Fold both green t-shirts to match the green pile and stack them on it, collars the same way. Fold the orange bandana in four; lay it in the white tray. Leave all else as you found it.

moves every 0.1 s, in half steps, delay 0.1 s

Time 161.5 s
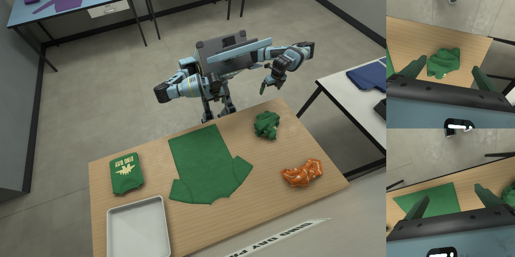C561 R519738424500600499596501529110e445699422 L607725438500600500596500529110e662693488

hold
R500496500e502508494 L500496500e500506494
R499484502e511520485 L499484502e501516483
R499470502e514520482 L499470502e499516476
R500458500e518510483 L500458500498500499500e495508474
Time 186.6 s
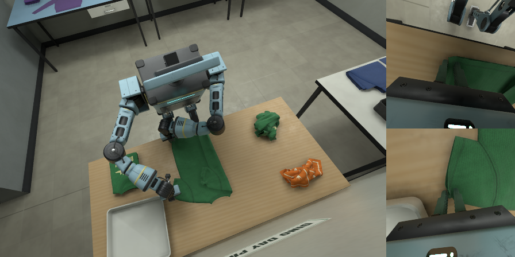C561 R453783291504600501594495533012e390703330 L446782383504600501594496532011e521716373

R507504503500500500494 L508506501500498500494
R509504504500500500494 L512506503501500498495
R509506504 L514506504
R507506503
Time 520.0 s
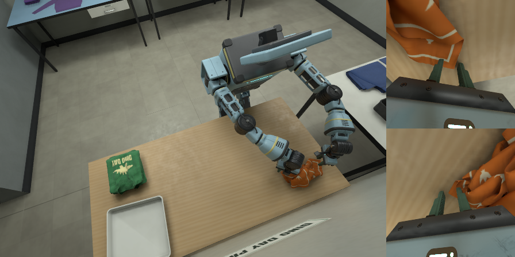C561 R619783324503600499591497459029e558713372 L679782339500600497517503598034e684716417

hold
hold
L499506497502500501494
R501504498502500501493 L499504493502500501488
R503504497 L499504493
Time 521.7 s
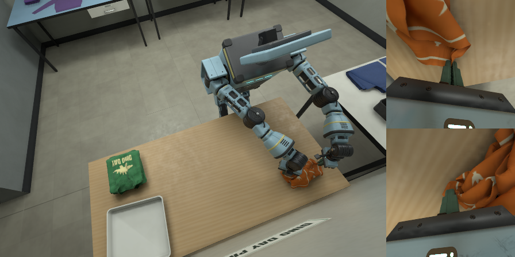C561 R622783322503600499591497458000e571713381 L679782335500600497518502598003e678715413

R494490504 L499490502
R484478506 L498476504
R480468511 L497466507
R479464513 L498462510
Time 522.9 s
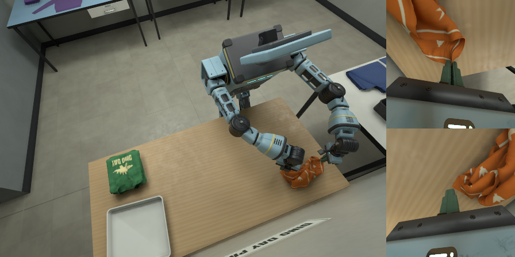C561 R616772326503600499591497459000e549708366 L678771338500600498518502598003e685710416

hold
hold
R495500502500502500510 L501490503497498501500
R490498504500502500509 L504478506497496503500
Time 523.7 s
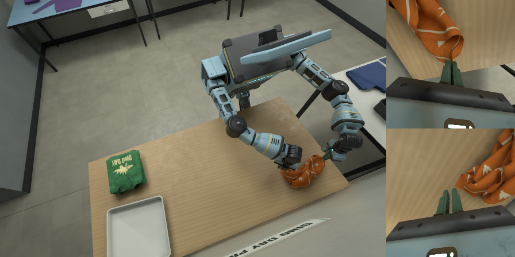C561 R612771328503600498589496455015e542707364 L680763340497600494513507599003e692707421

R482492508499508497500 L514438519493490506500
R485492509498508499505 L518430520493490506500
R486492507500508500500 L519426523492488508500
R489492506502508501504 L519424523491488507500
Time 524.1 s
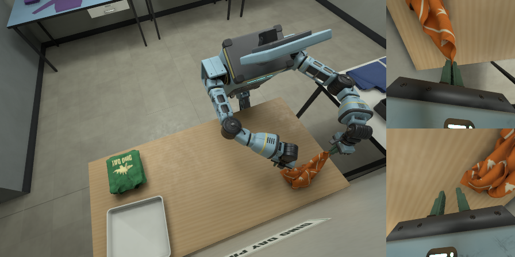C561 R609769329504600497587495450027e536706362 L683749344494599488505513599003e700702428

R491494505502506501500 L519426523491488505500
R493494506500504500503 L519428523493490506500
R494496504500504500500 L519438521494490504500
R495496502500504500500 L517444518494490504500
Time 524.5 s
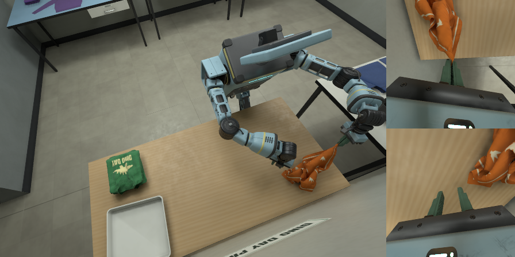C561 R607767330504600497584495446034e534706362 L688731350491598480495520598003e706697435

R497498501500504500500 L514454514496492505500
R498498499500504500504 L512460512497494503500e510480517
L509470510497496503500
L508474508
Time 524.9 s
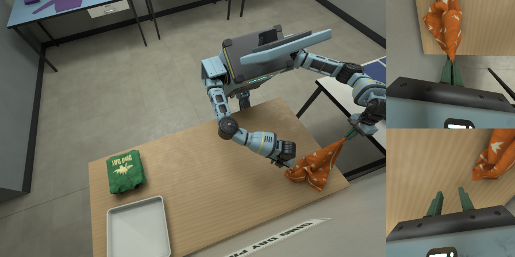C561 R606767330504600497583495444038e533705361 L690723352489597477490522597003e708693439

R499500502500502500500 L505486504497498501500
hold
hold
hold
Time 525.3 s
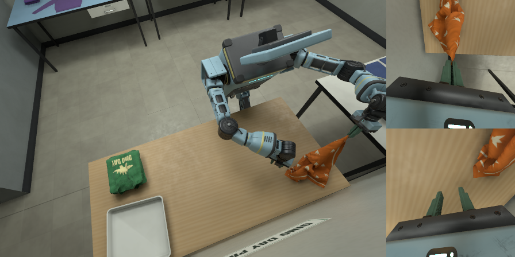C561 R606767331504600497582495443038e533705361 L691720353489596475489524597003e708692440

hold
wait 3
R493496506501500498500 L499484497498498499500
R485490511500500496500 L500466496494496498500
R479486513500500496500 L498454495492496499500
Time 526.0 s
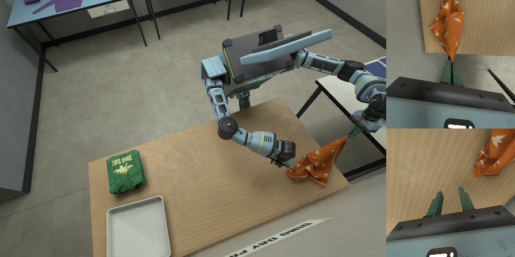C561 R605766331505600497582494443038e530705361 L691718353489596474488525596003e708691439

R479486515500500496500 L496452494490496498500
R476484521500500494500 L494446493487496499500
R473482523499500493500 L492438492487494499500
R467480527499500493500 L489430491486492498500
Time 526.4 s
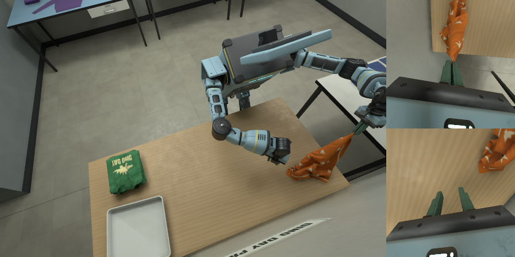C561 R600763335510599497582490443038e520704360 L690707351491594466485533593003e708687440

R462478530499500491500 L485422489484492498500
R458474533496502488500 L480416490482492497500
R453472535496504483500e416488511 L474412489477492497500
R449470540495506481500 L463410491474494496500
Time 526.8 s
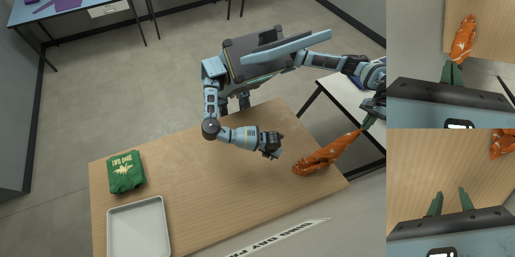C561 R592758342518598494580482443038e504702361 L686690349496589454480545587003e706680439

R446468541492506477500 L453408493472494495500
R451470540493508475500 L446414495471494497500
R458474539493508475500 L443424496473494497500
R471478538497508477500 L441436497477494497500
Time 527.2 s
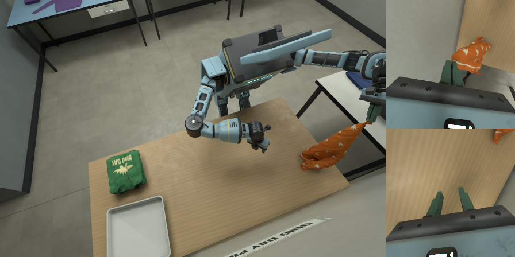C561 R581751351534593487572465440038e484702367 L676670348501577436478562575003e704674438

R483482536498506480500 L441448497482496497500e480468490
R489488532499506480500 L442462498486496498500
R493490527501506483500 L444470499489498500500
R495492524502504486500 L449476498491498501500
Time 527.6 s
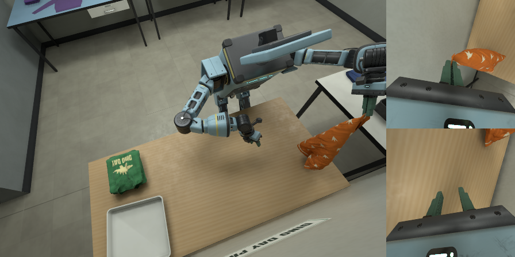C561 R577747359549586483561452437038e473704373 L661659348504568427477572565003e700668436

R496492520501504487500 L453480498491498501500
R495494517500504489500 L458486498492498499500
R496496514501502492500 L463488500494498500500
R499498508 L478494500
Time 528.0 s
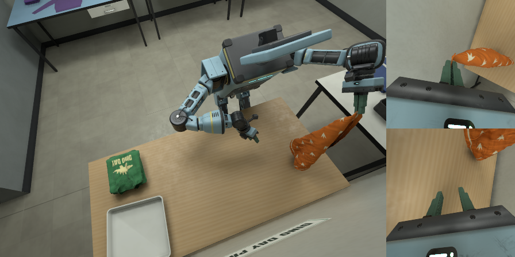C561 R576746363555582482556448436038e469705376 L653656347506564423476576561003e696665433

R501498503501500498500
hold
hold
hold
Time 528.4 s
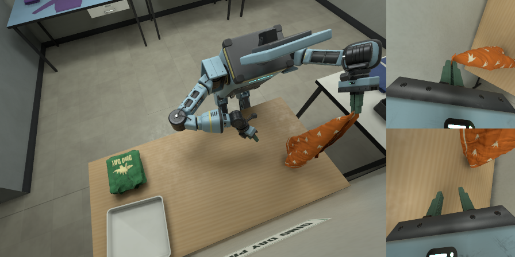C561 R576745363556581482555447435038e469705377 L651656347506563423476576560003e695665432

hold
hold
hold
hold
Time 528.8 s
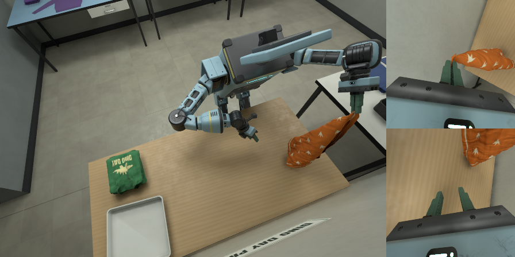C561 R576745363556581482555447435038e469705377 L651656347506563423476576560003e695665432

hold
hold
hold
hold
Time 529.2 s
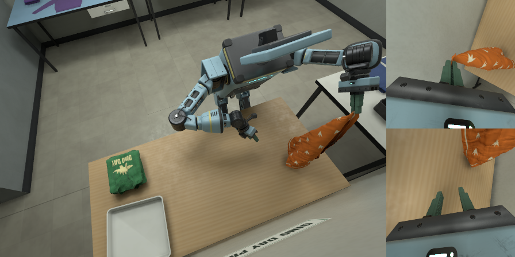C561 R576745363556581482555447435038e469705377 L651656347506563423476576560003e695665432

hold
hold
hold
hold
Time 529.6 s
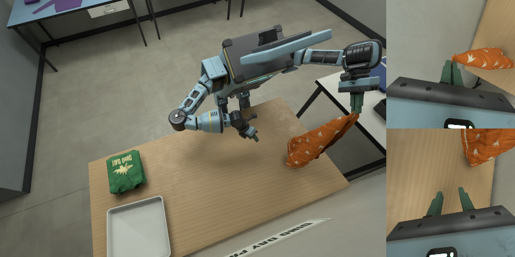C561 R576745363556581482555447435038e469705377 L651656347506563423476576560003e695665432

hold
hold
hold
hold
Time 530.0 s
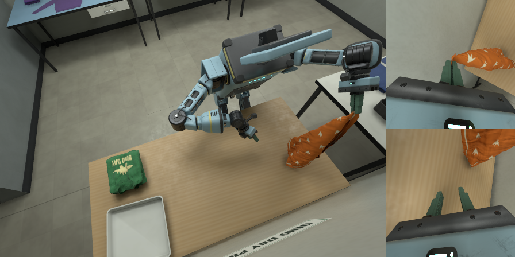C561 R576745363556581482555447435038e469705377 L651656347506563423476576560003e695665432

hold
hold
hold
hold
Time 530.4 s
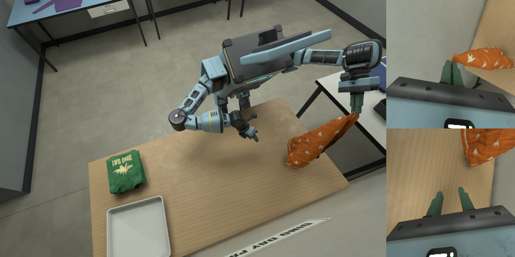C561 R576745363556581482555447435038e469705377 L651656347506563423476576560003e695665432

hold
hold
hold
hold
hold
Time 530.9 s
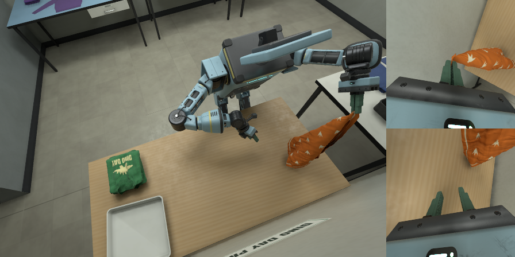C561 R576745363556581482555447435038e469705377 L651656347506563423476576560003e695665432

hold
hold
R498498499504506495500 L496488500500496504500
R497496497511510489500 L489478500502492510500
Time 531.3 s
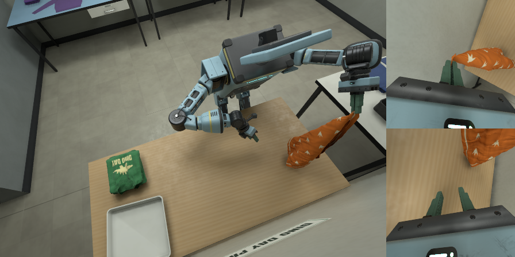C561 R576745363557580482553447434038e468705377 L651655347506564423474575560003e695664432

R495494496512510486500 L487472501504490512500
R495494496512510486500 L487472499504490512500
R495494496514510488500 L490474498503490514500
R498494495514512488500 L489476500505490515500
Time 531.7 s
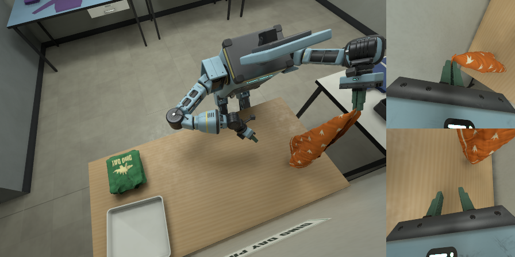C561 R575744362563576485543450425038e464705380 L648649347505566425462571560003e690660430

R498494495514512486500 L489480500505490515500
R497494497515512485500 L487484499503488514500
R496496498512510488500 L489490500503486514500
R498496499508506490500 L488494502504484517500
